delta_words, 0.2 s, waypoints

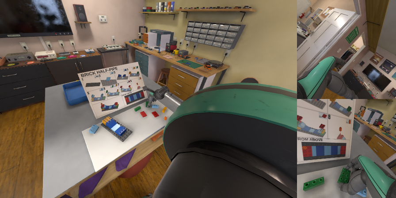R 18 524 613, -33 94 1, 1 0 100, 27, tips 15 17 124, 15 74 125, 6 44 68, -10 40 60, -21 40 55. L -484 128 -273, -31 2 95, 93 22 30, 96, tips 15 12 123, 21 -106 124, 4 -106 125, -13 -107 122, -28 -104 102. Base. Head -51 36. Camera 553, 2 62 79, 100 -4 0

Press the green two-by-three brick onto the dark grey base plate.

R left 5 up 17 near 12 cw 2 close 15t501520496i502479495m500500497r500501497l500500499 L right 0 B500500500
